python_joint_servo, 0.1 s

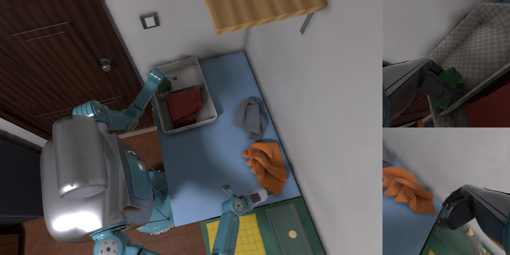R joints 89 44 -112 95 22 -46 90, 605 -231 948, 25 0 -97, 97 0 25, 35, tips 15 22 124, 21 72 125, 4 72 125. L joints 13 12 33 100 -16 -97 49, 359 531 862, -1 -18 -98, -5 -98 18, 17, tips 15 -29 125, 21 -61 125, 4 -62 125. Torso joints 370. Base. Camera 358 -256 2044, 5 37 -93, 95 -32 -7
right.servo_j([1.546, 0.768, -1.954, 1.655, 0.388, -0.802, 1.578])
right.gripper.move(0.035)
right.move_thumb(0.015, 0.022, 0.124)
right.move_index(0.021, 0.072, 0.125)
right.move_middle(0.004, 0.072, 0.125)
left.servo_j([0.231, 0.213, 0.575, 1.752, -0.277, -1.701, 0.856])
left.gripper.move(0.017)
left.move_thumb(0.015, -0.029, 0.125)
left.move_index(0.021, -0.061, 0.125)
left.move_middle(0.004, -0.062, 0.125)
torso.move(0.370)
base.move(0.000, 0.000, 0.000)

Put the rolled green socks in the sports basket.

right.move_index(0.021, 0.072, 0.126)
right.move_middle(0.004, 0.073, 0.125)
left.servo_j([0.226, 0.208, 0.574, 1.741, -0.279, -1.683, 0.861])
left.gripper.move(0.014)
left.move_thumb(0.015, -0.031, 0.124)
left.move_index(0.021, -0.060, 0.125)
left.move_middle(0.004, -0.061, 0.124)
